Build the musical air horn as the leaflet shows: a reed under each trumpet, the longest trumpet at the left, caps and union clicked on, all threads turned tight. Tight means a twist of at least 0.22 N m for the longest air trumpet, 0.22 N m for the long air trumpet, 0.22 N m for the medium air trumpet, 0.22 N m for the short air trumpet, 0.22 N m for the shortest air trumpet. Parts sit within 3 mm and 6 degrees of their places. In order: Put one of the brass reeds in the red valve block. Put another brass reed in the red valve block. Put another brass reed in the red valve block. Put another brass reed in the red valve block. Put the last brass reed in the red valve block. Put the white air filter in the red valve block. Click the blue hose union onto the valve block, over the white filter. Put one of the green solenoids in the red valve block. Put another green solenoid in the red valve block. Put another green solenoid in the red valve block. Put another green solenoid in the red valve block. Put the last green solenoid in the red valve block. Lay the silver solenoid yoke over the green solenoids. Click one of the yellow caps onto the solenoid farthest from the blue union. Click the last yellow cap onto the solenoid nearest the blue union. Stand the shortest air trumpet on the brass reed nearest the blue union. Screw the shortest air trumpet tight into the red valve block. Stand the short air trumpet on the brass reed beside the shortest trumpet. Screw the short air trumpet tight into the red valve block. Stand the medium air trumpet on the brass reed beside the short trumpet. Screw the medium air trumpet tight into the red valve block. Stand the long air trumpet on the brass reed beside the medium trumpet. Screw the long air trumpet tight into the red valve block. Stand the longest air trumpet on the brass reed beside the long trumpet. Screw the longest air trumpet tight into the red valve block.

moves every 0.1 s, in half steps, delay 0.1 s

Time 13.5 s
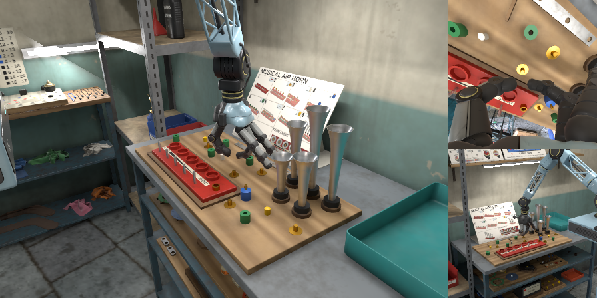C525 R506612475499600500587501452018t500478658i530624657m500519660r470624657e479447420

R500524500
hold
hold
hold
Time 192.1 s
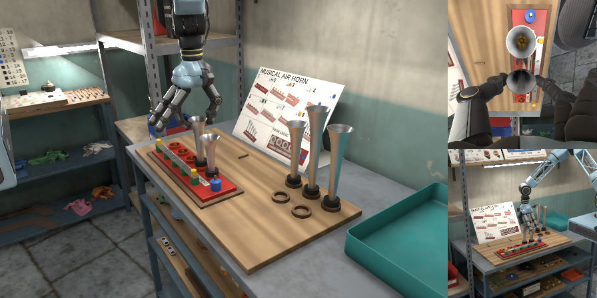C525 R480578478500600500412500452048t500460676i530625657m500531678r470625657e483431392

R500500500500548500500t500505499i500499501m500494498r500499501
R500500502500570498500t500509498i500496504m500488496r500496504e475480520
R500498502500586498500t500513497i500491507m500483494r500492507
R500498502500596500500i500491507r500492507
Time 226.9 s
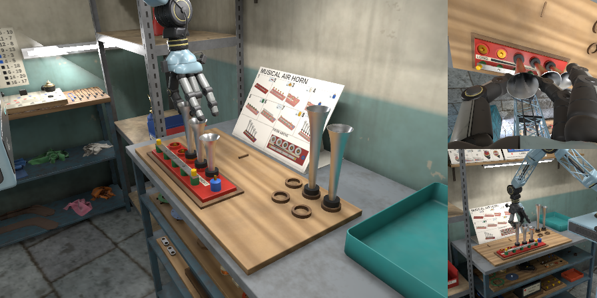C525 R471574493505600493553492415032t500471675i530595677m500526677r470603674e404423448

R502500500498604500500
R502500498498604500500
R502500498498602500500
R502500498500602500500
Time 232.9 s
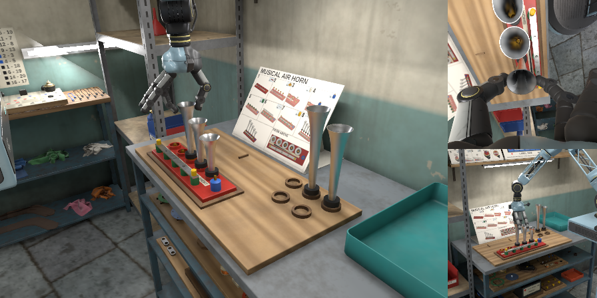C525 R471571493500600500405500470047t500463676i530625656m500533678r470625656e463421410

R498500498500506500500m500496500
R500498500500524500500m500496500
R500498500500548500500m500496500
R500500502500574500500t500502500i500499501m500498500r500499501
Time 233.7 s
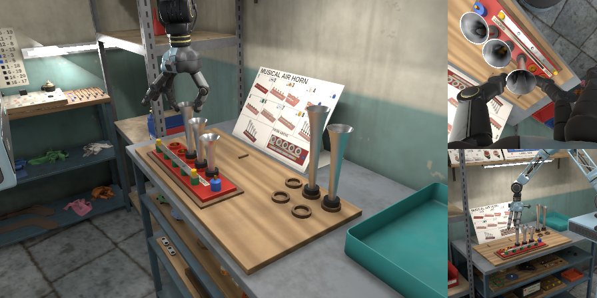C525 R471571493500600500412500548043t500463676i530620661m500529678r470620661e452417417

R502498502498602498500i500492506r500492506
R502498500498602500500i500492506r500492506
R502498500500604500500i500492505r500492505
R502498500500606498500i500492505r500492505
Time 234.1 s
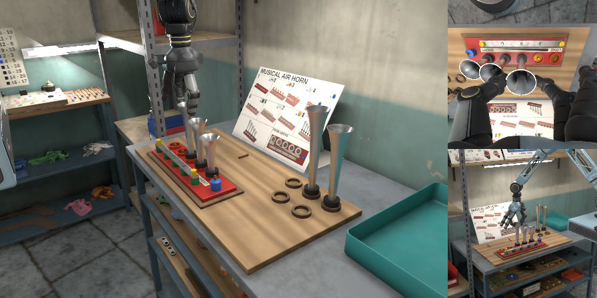C525 R471571493499600500470500596042t500463675i530611668m500528677r470611668e443415422

R502498500498606498500i500492505r500492505
R502498498498606500500i500492505r500492505
R502498498500608500500
R502498498500608498500
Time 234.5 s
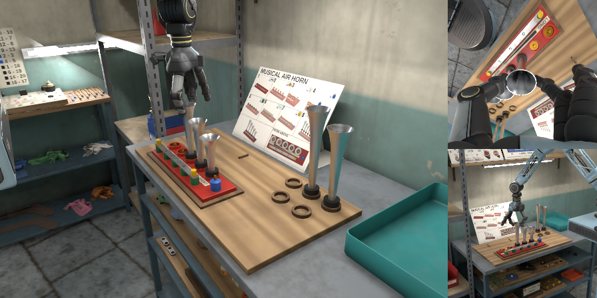C525 R472571493500600500539500592042t500463675i530603673m500528677r470603673e436414426

R502498498498606498500
R502498498498606500500
R502498496500606500500
R500498496500606500500
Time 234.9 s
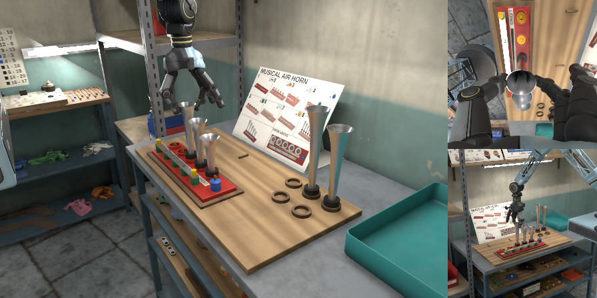C525 R472571493500600500596500527042t500463675i530599675m500528677r470599675e425415433

R500498496498606500500
R498498496498606500500
R498498496500604500500
R498498496500602500500
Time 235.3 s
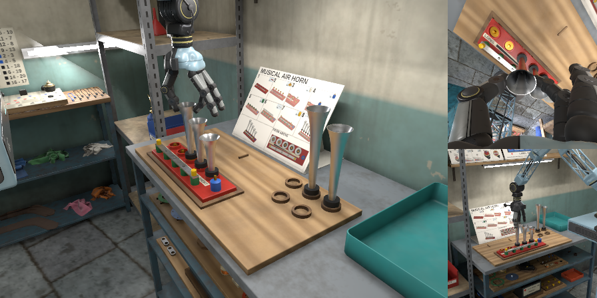C525 R472571493500600500587500450042t500463675i530599675m500528677r470599675e415416439

R498498498498602500500
R498498498498602500500
R498498498500600498500e448518530
R498498498500600498500
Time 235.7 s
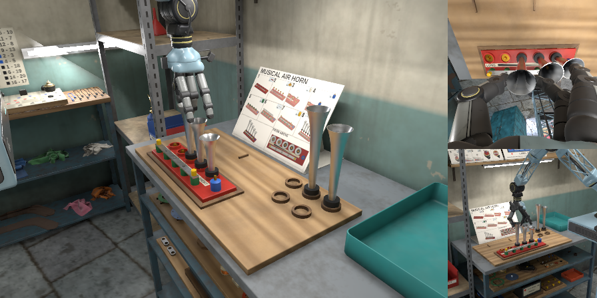C525 R472571492500600500528500404042t500463675i530599675m500528677r470599675e405420445

R498498500500598500500
R498498500500598500500
R498498500500598500500
R496498500498594498500
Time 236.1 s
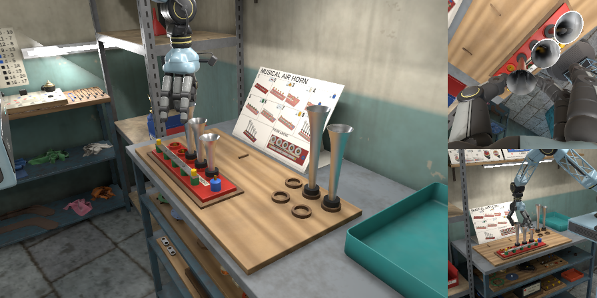C525 R471571492500600500456500410042t500463675i530599675m500528677r470599675e396424450

R498498502498582498500
R500498500500564500500e460528523
R500498500500536500500
R500498500500512500500
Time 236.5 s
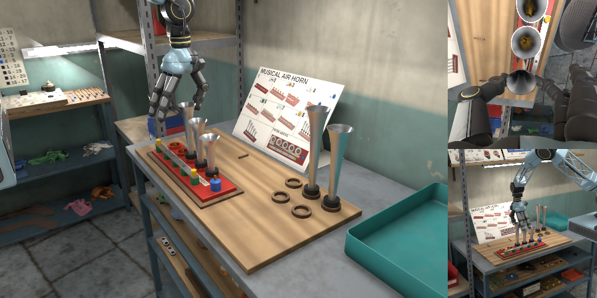C525 R471571492500600500418500443042t500463675i530599675m500528677r470599675e390429454

hold
hold
hold
hold
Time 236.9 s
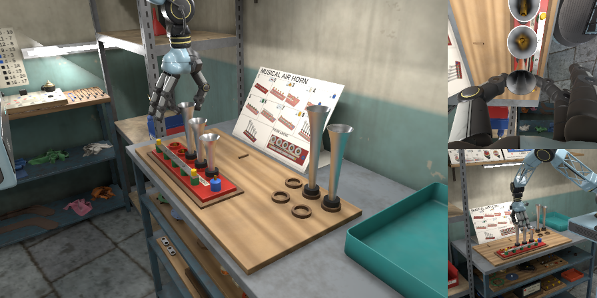C525 R471571492500600500415500448042t500463675i530599675m500528677r470599675e389430455

R500496500
hold
R500496500
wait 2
R500496500500498500500t500506499m500491498
R500496500500496500500t500499500m500499500
Rm500501500
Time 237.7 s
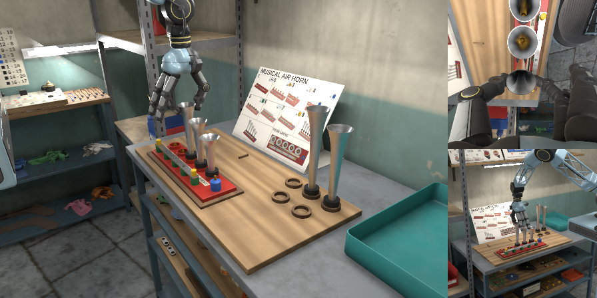C525 R471571492500600500415500447043t500463675i530599675m500529678r470599675e389430455

R500496498500496498500t500499500
hold
R500498498500492500500t500499500m500500499
R500500498500466500500t500495500i500502499m500505500r500502499
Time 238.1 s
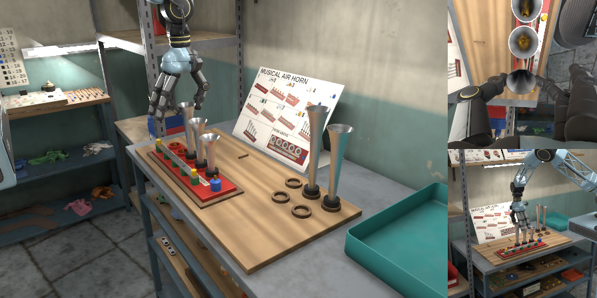C525 R471571492500600500417500444047t500461676i530599675m500531678r470599675e389429455

R502500498500438500500t500493500i500513492m500510500r500513492
R502498498500418502500t500495500i500519488r500519488
R502498498500410502500t500499500i500518487m500505500r500518487
R502500500502404500500t500501500i500511491m500501500r500511491
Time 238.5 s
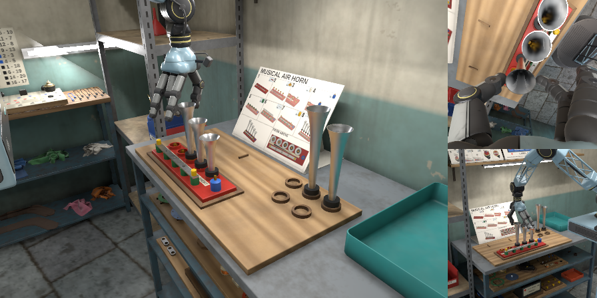C525 R471571492500600500452500412060t500456676i530614666m500539678r470614666e394426452

R500500500502402500500t500502500i500505496r500505496e538478475
R502498500500402500500t500502500i500509492
R502500500500402500500
R502498500500400502500i500505496r500505496
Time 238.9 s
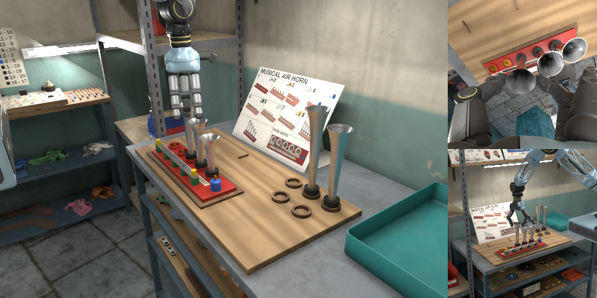C525 R471571492501600500531500405059t500457676i530621660m500540678r470621661e404420445

R502498498500400502500i500505496r500504496
R502498500502400502500i500503497
R500500502502400502500i500501499
R502500502500398500500i500501499
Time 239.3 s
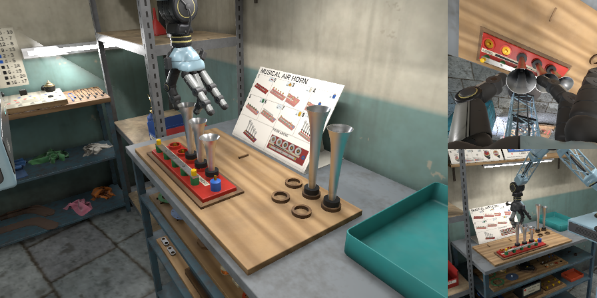C525 R472571492500600500583500444059t500458676i530623658m500540678r470624658e412417440

R502500502500396500500i500503497
R500500502500396502500i500503497
R500498500500396502500
R500498500502398502500
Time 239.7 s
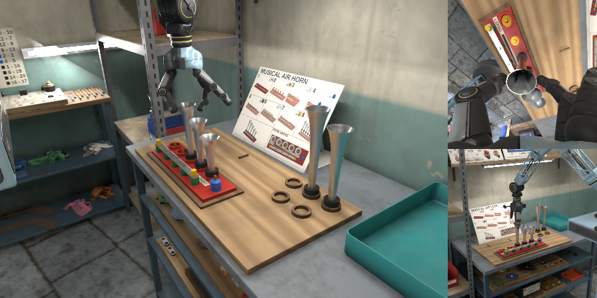C525 R472571493500600500596500528058t500458676i530623659m500539678r470624657e424415434

R498498502502398502500
R498500502500396500500
R500500500500396500500
R498500500500396502500
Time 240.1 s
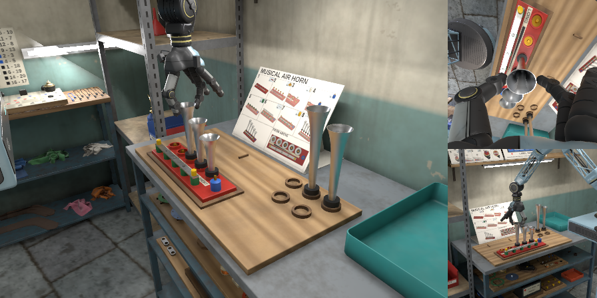C525 R471571493501600500557500582058t500458676i530623659m500539678r470625657e431414430

R500498498500396502500
R498500498500398502500e536502477
R498500500500398502500
R498500500500396500500
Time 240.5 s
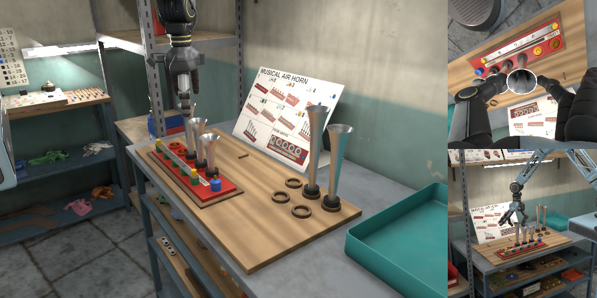C525 R471571493500600500483500599058t500458676i530623659m500539678r470625657e439414424

R500500498502396500500
R498500498502396502500
R498500498500396502500
R500500498500398500500
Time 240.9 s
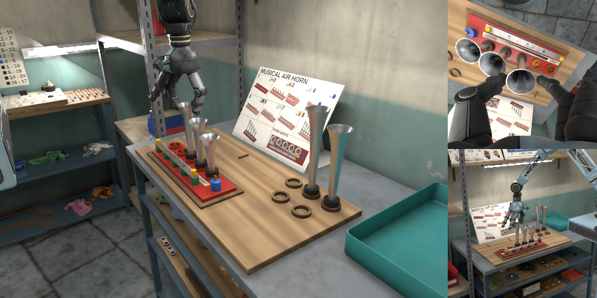C525 R471571493500600500413500550058t500458676i530623659m500539678r470625657e451416417

R500500498500398500500
R500500498500402502500
R500500498500412502500
R500500498500436500500
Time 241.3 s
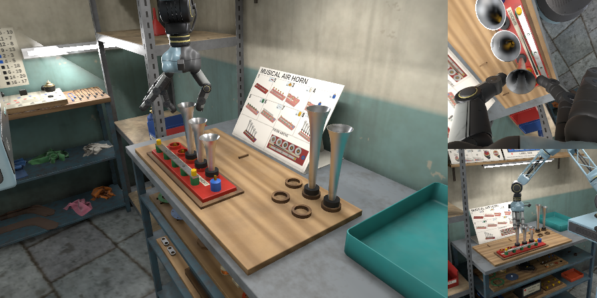C525 R471571493500600500402500480058t500458676i530623659m500539678r470625657e460420412

R500500498500470500500
R498500500
hold
hold
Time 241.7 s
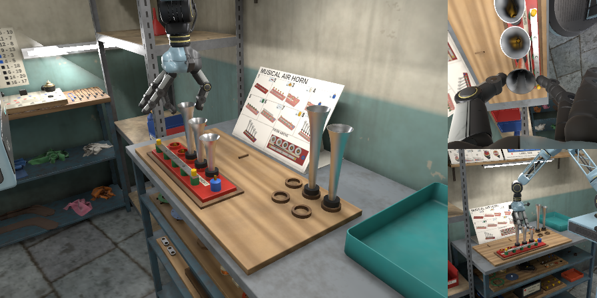C525 R471571493500600500406500467058t500458676i530623659m500539678r470625657e462420411

hold
hold
R500502498
hold
hold
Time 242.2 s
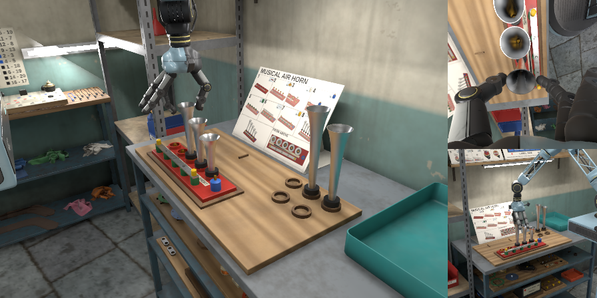C525 R471571492500600500406500467058t500458676i530623659m500539678r470625657e462420411

hold
R500500500500502500500t500503500i500502498m500497500
R500500500500504500500t500505500m500495500
R500500500500504500500
Rt500499500m500495500
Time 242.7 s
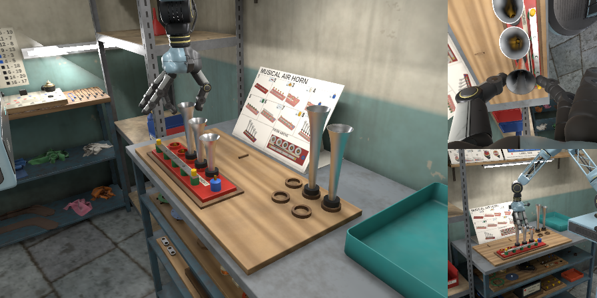C525 R471571492500600500405500469053t500460676i530622660m500536678r470625657e462420411

R500500500500502500500m500495500
Rm500495500
R500498500500502500500m500495500
R500498500500506500500t500501500m500499500
